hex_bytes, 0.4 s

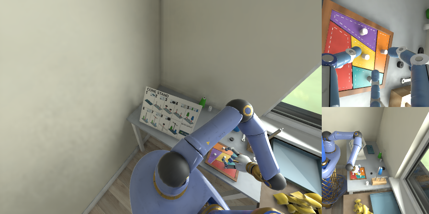R 419 754 252, -19 75 64, 73 -33 60, 57, tips 0 -39 147, 31 18 146, -31 18 146. Base. Camera 822, 0 76 66, 100 0 0

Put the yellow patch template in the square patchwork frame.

9288AE4E5800800800956800800800800800800800800800800800800
